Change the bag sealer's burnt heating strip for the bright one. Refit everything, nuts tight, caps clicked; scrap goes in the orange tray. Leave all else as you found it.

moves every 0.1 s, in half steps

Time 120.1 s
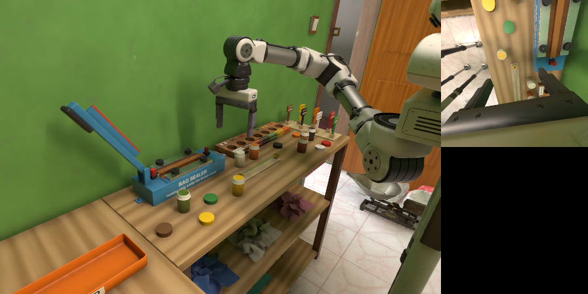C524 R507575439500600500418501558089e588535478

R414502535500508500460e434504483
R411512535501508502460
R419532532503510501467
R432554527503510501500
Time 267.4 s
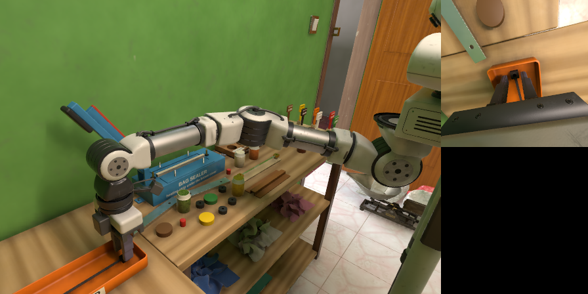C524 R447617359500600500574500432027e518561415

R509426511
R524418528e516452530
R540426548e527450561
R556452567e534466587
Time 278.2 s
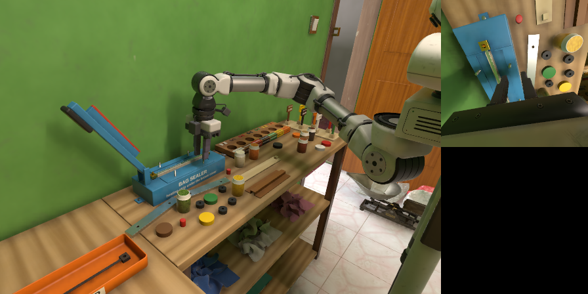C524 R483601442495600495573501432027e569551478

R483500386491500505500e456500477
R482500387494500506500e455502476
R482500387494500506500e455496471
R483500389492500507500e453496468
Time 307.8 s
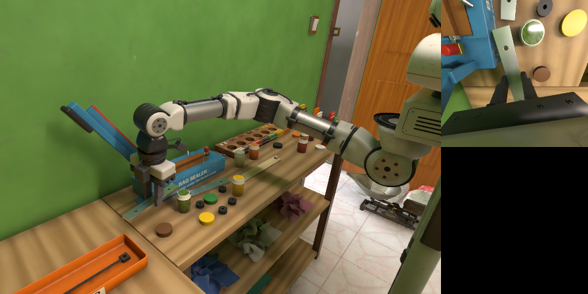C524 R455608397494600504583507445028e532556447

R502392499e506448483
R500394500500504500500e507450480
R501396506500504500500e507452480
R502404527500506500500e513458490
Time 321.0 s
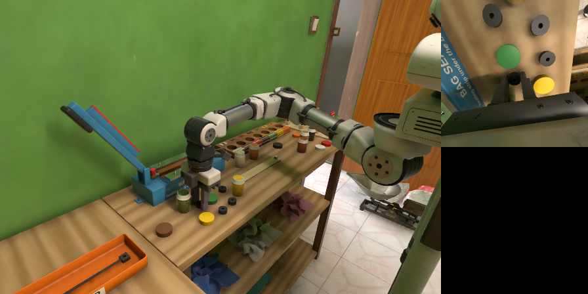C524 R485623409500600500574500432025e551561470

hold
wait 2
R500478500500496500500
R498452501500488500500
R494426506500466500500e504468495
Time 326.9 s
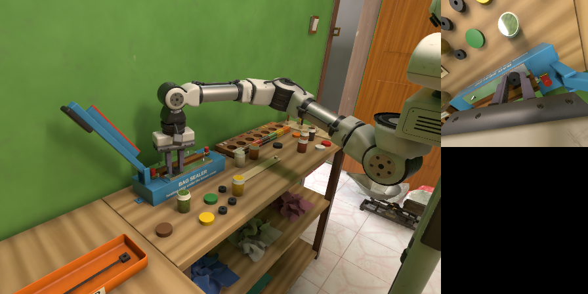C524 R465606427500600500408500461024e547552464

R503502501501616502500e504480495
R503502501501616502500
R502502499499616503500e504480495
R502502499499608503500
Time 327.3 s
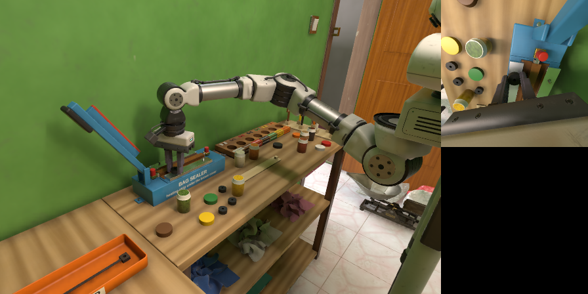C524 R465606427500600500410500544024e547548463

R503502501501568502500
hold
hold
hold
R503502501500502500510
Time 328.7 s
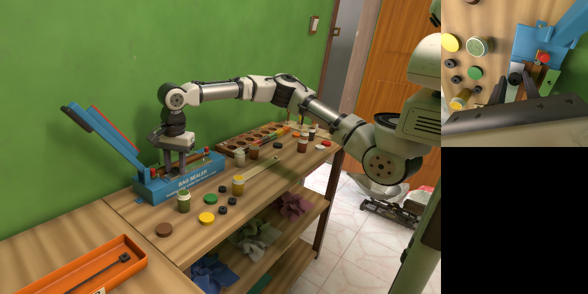C524 R465606427500600500402500520034e548549463

R500498500501386497500e498516504
R499500498499386498500
R499500498499386498500e498516504
R500502500501386497500
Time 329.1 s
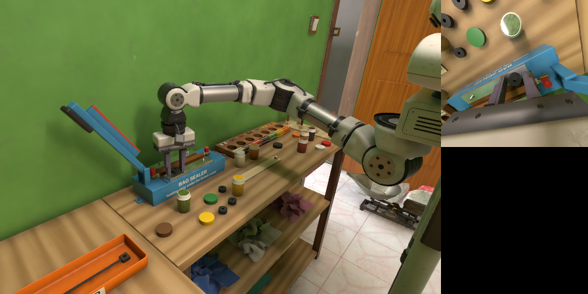C524 R465606427500600500421500439034e547553464

R500498500501386497500e497514502
R500500500499386498500
R500500500499388498500e500514504
R500502500501388497500
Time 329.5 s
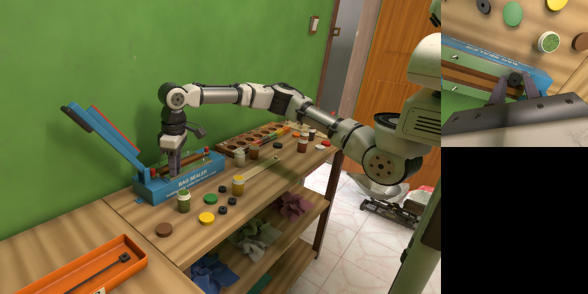C524 R465606427499600500494500400034e547557465

R499500498501386497500e497510499
R499500498499386498500
R500498500499386498500e498510501
R500500500501386497500
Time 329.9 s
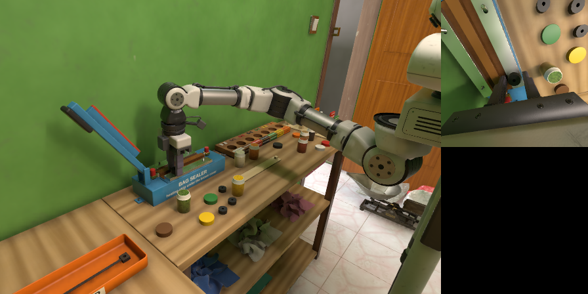C524 R465606427500600499572499430034e546559465

R500500500502386499500e497506499
R500500500500386500500
R501498502499388498500
R500500500501388497500e497508499
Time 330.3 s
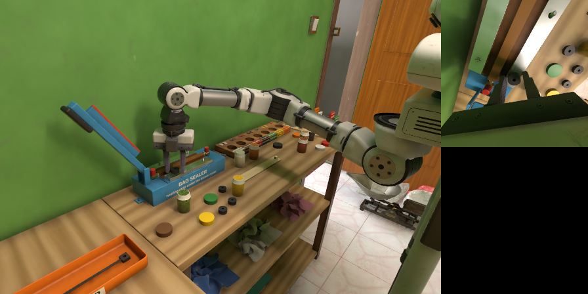C524 R465605427500600499600500508034e545562465

R499500498501386497500
R500500500501386497500e496506498
R501500502499412498487
R500500500500458500500
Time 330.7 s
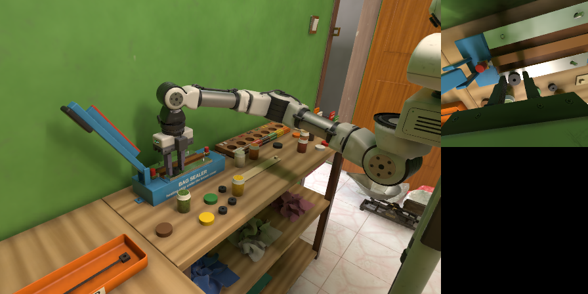C524 R465605427501600500565500576034e545563465

R500500500500488500500
hold
hold
R500500500
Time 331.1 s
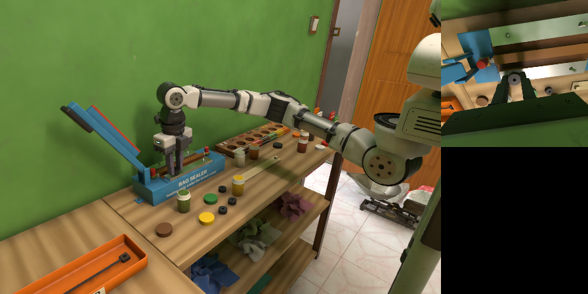C524 R465605427501600500560500580024e545564465

R500500500500526500500
R500500500501572502500e503490501
R500500500501604502500
R500500500499612503500e507490503
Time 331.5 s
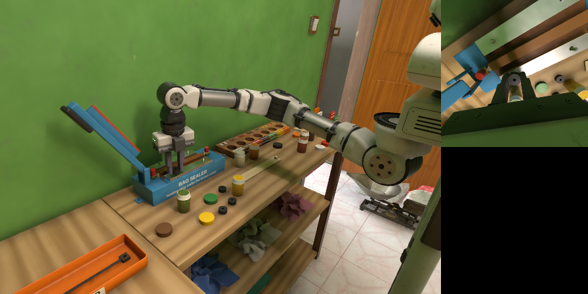C524 R465605427500600500590500544024e545563465

R500500500499614503500
R500500500501614502500e502488499
R500500500501614502500
R501500502501614502500e502488499
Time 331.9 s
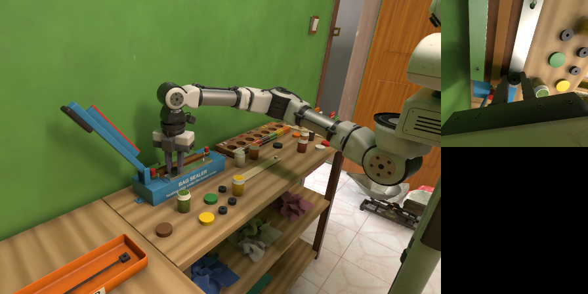C524 R465605427500600500592500461024e545561465

R501500502499614503500
R501500502499614503500e505486501
R500500500501614502500
R501500502501614502500e504486500
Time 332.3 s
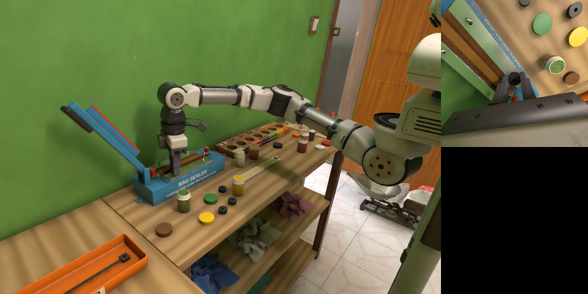C524 R465606427500600500531500405024e546558465

R501500502501614502500
R501500502501614502500e503482498
R501500502501614502500
R501500502502612503500e503482498
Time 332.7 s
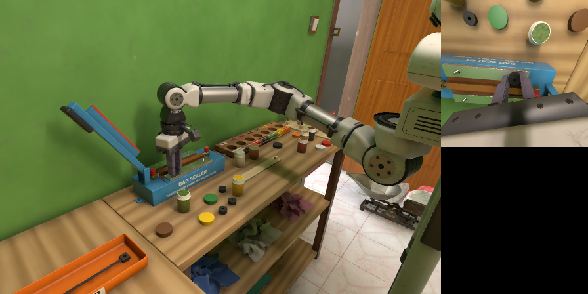C524 R465606427500600500448500414024e547555465

R501500502502612503500
R501500502501614502500e504480495
R501500502501614502500
R501500502501614502500e504480495
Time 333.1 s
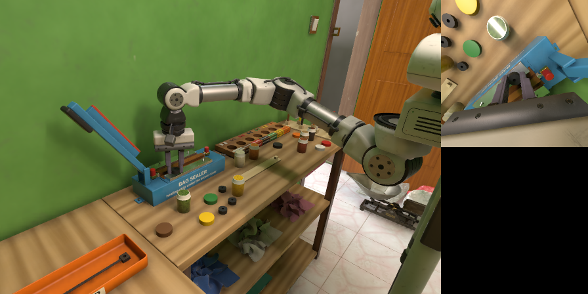C524 R465606427500600501402500482024e547551464

R501500502499614503500
R501500502499614503500e504478495
R501500502501588502500
R501500502501544502500
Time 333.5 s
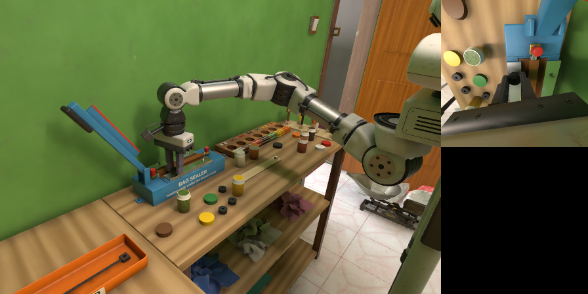C524 R465606427500600500418500557024e548547463

hold
hold
R501500502502498499510
hold
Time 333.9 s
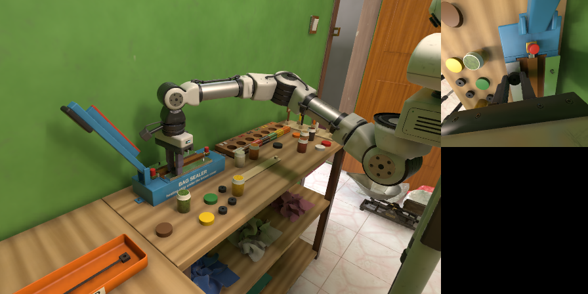C524 R465606427501600500421500561024e548547462

hold
hold
hold
hold
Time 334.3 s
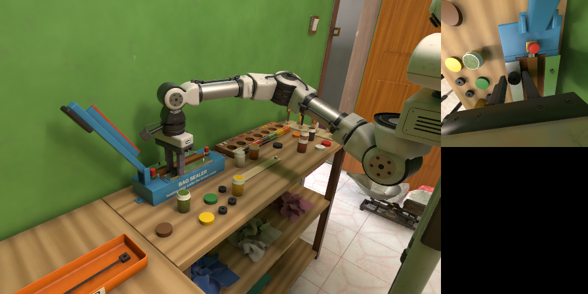C524 R465606427501600500421500561034e548547463

R500498500500492500500
R499500498500452500500
R499500498500410500500e499514505
R500500500499390498500
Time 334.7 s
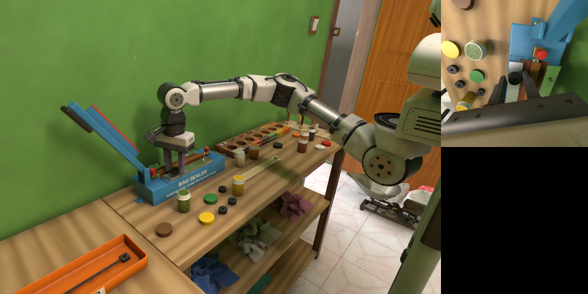C524 R465606427500600501405500530034e548549463

R500500500501386497500e499518505
R500502500501386497500
R499500498499386498500e498516504
R500500500499388498500
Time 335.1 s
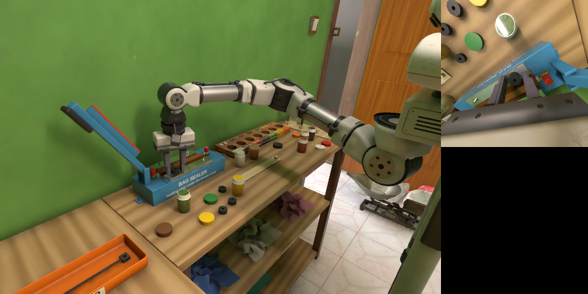C524 R465606427500600500415500448034e547553464

R500500500501388497500e497514502
R500502500501386497500
R499500498501386497500e498512501
R500500500501386497500
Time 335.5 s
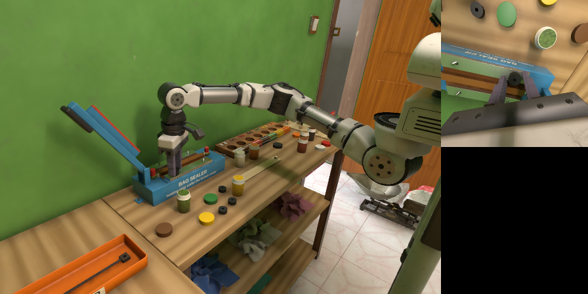C524 R465606427499600500483500401034e547556465

R499500498499386498500e498510501
R499500498499386498500
R500500500501386497500
R500500500501388497500e495512499
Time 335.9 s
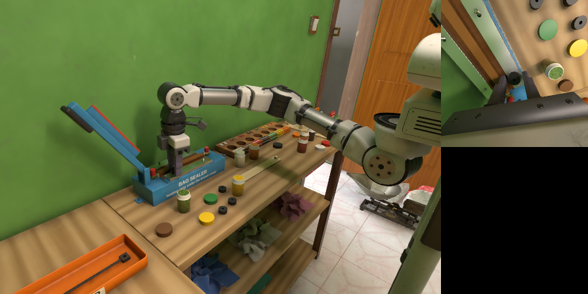C524 R465606427500600500564500423034e546560465

R500500500499388498500
R500500500499386498500e497506499
R500502500501386497500
R500500500502386499500e497506499
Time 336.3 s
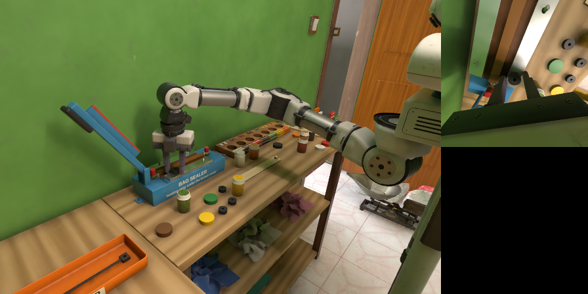C524 R465606427500600500600500498034e545562465

R500500500499386498500
R500498500499386498500e497506499
R500500500499394498487
R500500500500434500500
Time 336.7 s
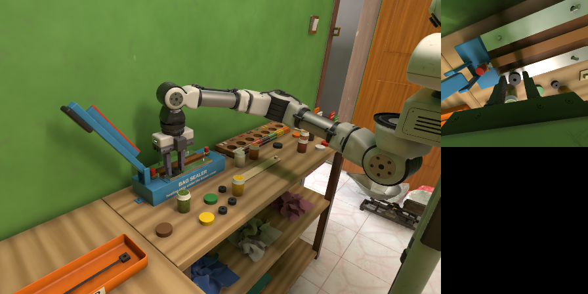C524 R465605427501600500569500573034e545563465

R500502500500476500500
hold
R499500498
hold
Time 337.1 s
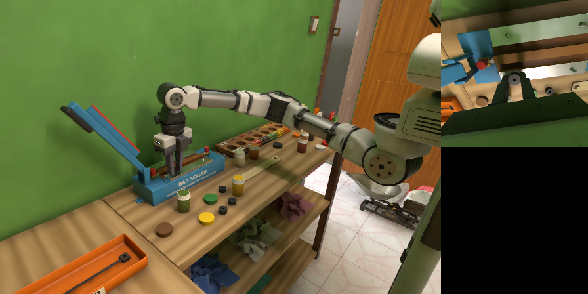C524 R465606427500600500561500580024e545564465

R499500498500508500500
R499500498500548500500e502490499
R499500498501592502500
R499500498501612502500e503494501
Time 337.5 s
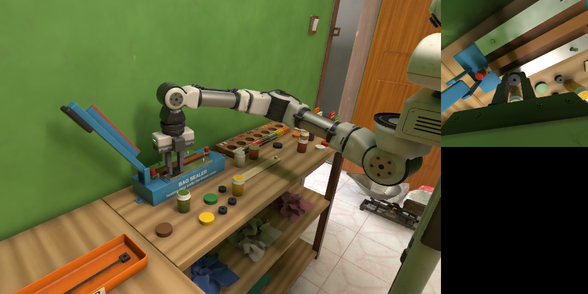C524 R465606427501600500589500545024e545563465

R499500498499614503500e503490501
R499500498499614503500
R499500498500616504500e503490501
R499500498500614504500
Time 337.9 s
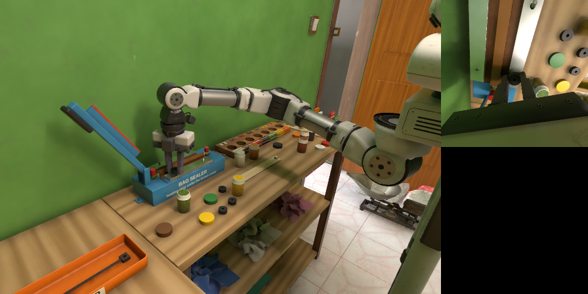C524 R465606427500600500592500462024e545561465

R499500498499614503500e503490501
R499500498499614503500
R499500498499614503500e504484500
R499500498499614503500
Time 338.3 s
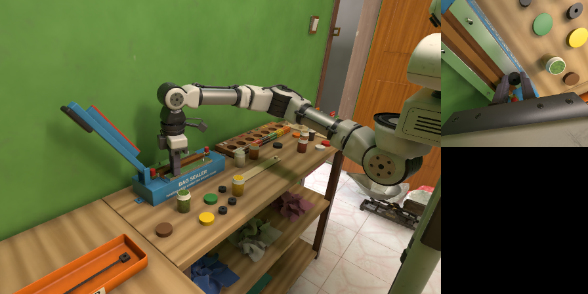C524 R465606427500600500532500405024e546558465

R500500500502616503500e504486500
R500500500502616503500
R500500500501614502500e503484498
R500500500499612503500
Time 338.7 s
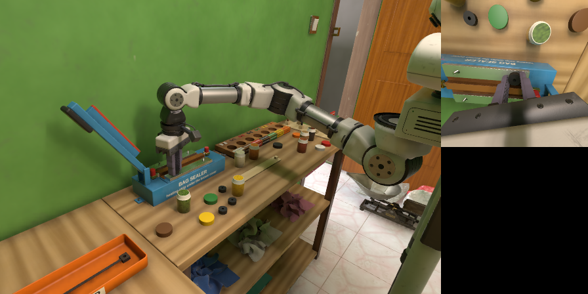C524 R465606427500600500449500414024e546556465

R500500500499614503500e503482498
R500500500501614502500
R500500500501614502500e501482495
R500500500502614503500
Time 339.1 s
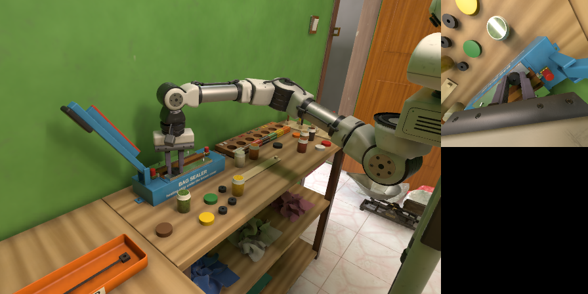C524 R465606427501600500402501483024e547552464

R500500500502614503500e504478495
R500500500499614503500
R500500500499606503500e504480495
R500500500501566502500
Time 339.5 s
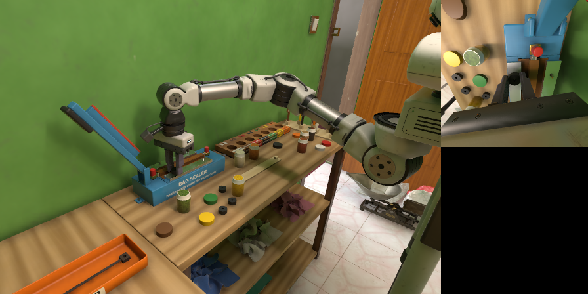C524 R465606427501600500418501558024e547548463

R500500500501524502500
hold
hold
R500498500501498502510
hold
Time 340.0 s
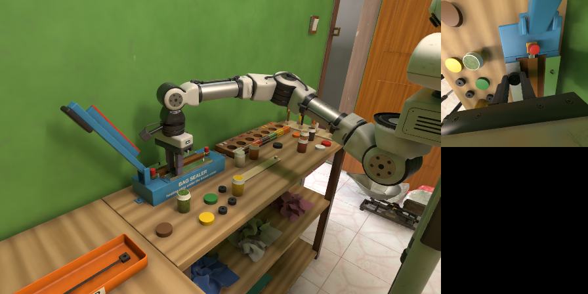C524 R465606427501600500421500561024e547547463

R500498500500500500500
hold
R500500500500492500500
R498502501500454500500
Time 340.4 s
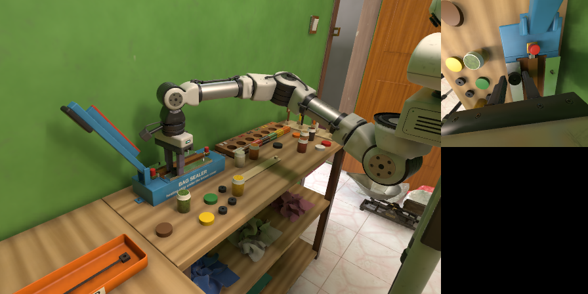C524 R465606427501600500419500559034e547548463

R500502500500412500500e499514505
R500500500499392498500
R500500500501388497500e498518504
R500502500501388497500
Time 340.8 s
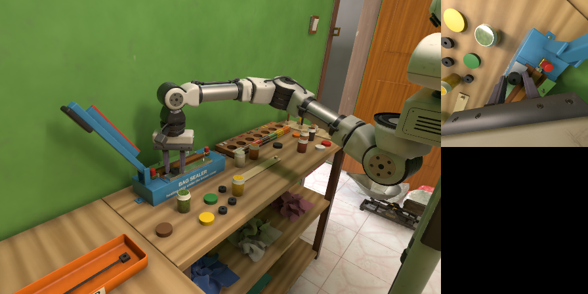C524 R465606427500600500401500489034e547551464

R500500500499388498500e498514504
R500500500499388498500
R500500500501388497500
R500502500501388497500e497516502
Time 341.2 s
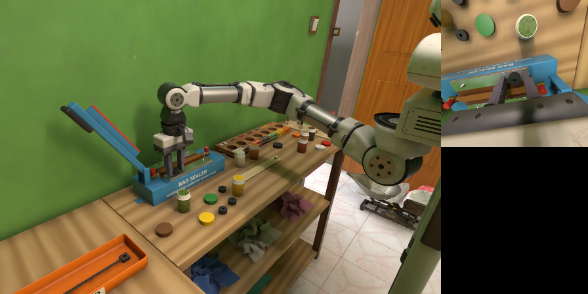C524 R465606427500600500442500418034e546556465

R499500498499388498500
R500500500499388498500e499510503
R500500500499388498500
R500500500502388499500e498510501
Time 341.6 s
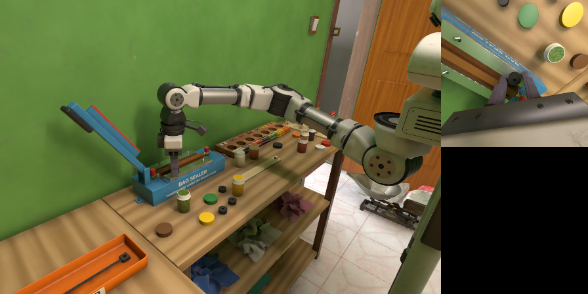C524 R465606427500600499523500403034e546558465

R500500500502388499500
R499500498501388497500e497510499
R500500500499388498500
R500500500499388498500e497506499
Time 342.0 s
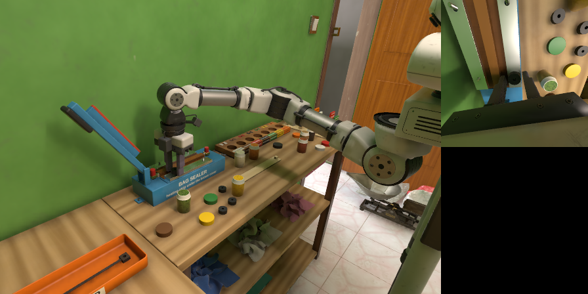C524 R465606427499600499588500452034e546561465

R500500500501388497500
R500500500501388497500
R500500500501388497500e497508499
R500500500499388498500
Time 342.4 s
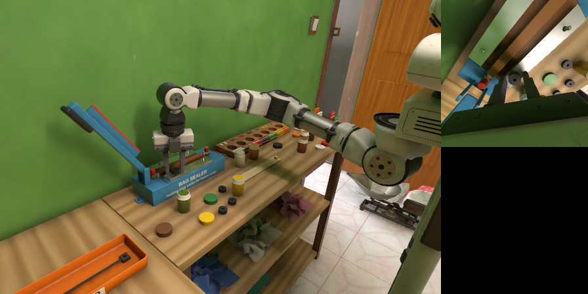C524 R465606427500600500594500534034e545563465

R500500500499388498500e500502500
R500502500499388498500
R500500500500388500500
R499500498500388500500e497506499
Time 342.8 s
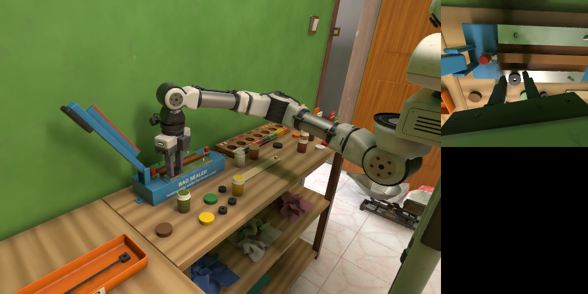C524 R465606427500600499537500593034e544565465

R500500500501394497481
R500500500501434497500
R500500500500476500500
hold
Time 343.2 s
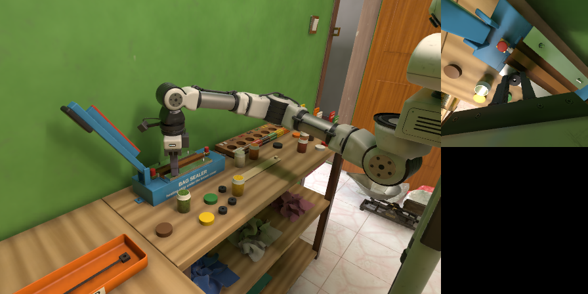C524 R465606427501600500487500599024e544565465

hold
hold
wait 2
R501500497500548500500e503494501
R501500497499596503500
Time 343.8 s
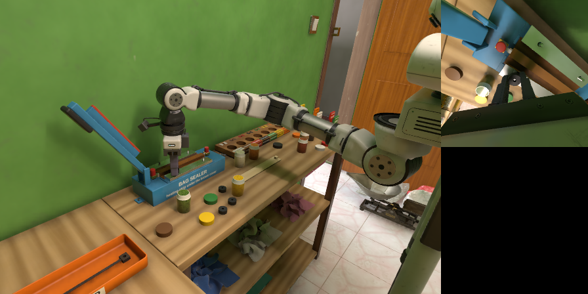C524 R465606427501600500500500600023e544565465

R501500497499614503500e504494502
R501500497499616503500
R501500497499616503500e503488501
R501500497501616502500
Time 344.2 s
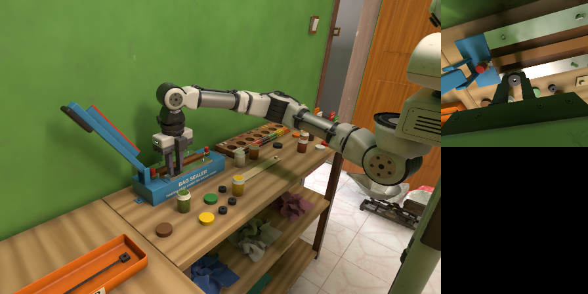C524 R465606427501600499576500565023e545563465

R501500497502616503500e503490501
R501500497502616503500
R500500496500616504500e503490501
R498500497500616504500
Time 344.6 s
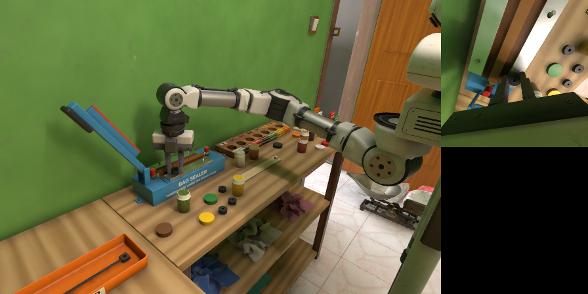C524 R465606427501600500599499485023e545562465

R498500497500616504500e503490501
R498500497500616504500
R498500497500616504500e505486501
R496500498501616506500
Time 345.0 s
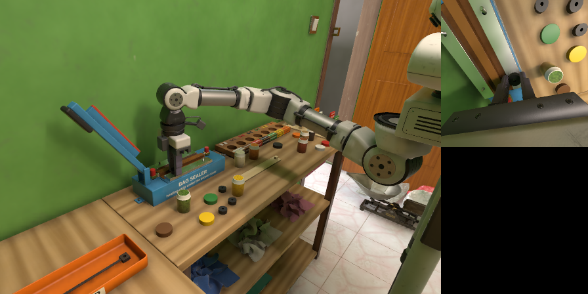C524 R465606427501600499553499415023e545560465

R496500498501616506500e504482500
R497500499503616505500
R497500499502616503500e503484498
R497500499502616503500
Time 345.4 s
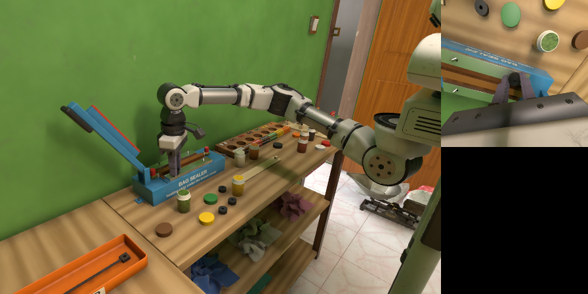C524 R465606427501600499470500405023e546557465

R497500499502616503500e502480496
R497500499502616503500
R497500499502618503500e502480496
R498500501502614503500
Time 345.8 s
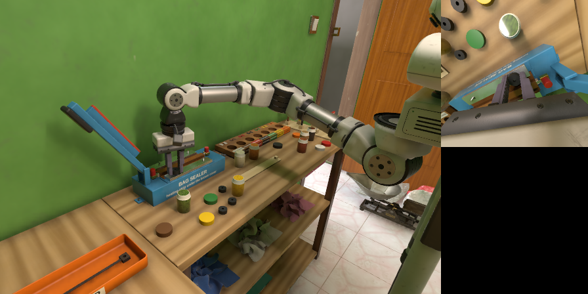C524 R465606427501600500408500460023e547553464

R498500501502598503500
R498500501501576502500e502486496
R498500501501544502500
R498500501500518500500
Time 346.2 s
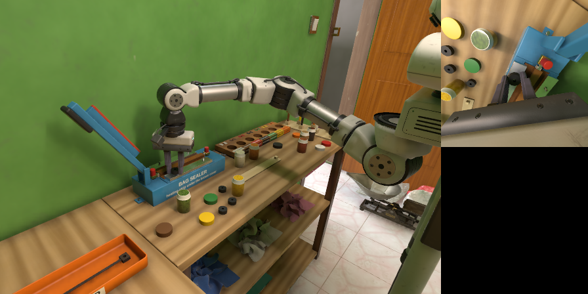C524 R465606427500600501401500512025e547551463

hold
hold
R500500500500502500510
hold
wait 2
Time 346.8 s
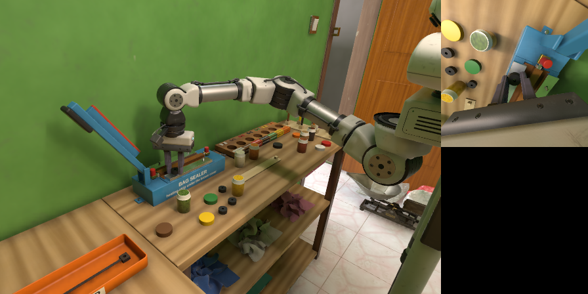C524 R465606427500600500401500514030e547551463

hold
hold
R500488500
R500468500
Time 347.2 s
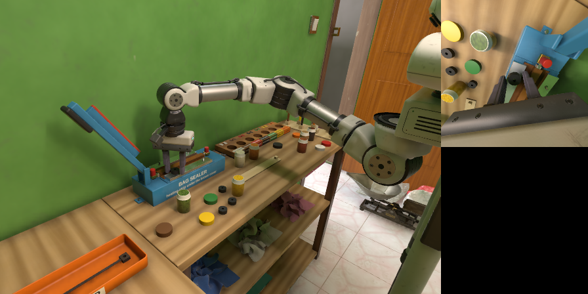C524 R465605427500600500401500515035e547550463

R516458488503494501500
R547460470504484500500
R573472454506480499500e533466513
R584488445507480500500e535472516
